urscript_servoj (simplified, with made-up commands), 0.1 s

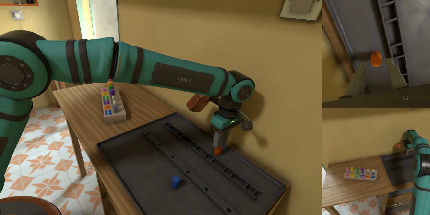R joints 28 26 78 0 76 -109, 814 -395 835, 0 0 -100, -99 14 0, 38. Camera 289 -605 1278, 60 61 -51, 73 -68 5
servoj([0.4816, 0.4585, 1.3581, -0.0046, 1.3199, -1.9109])
rq_move(168)

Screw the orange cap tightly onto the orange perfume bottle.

servoj([0.4801, 0.4666, 1.3889, -0.0047, 1.2816, -1.9091])
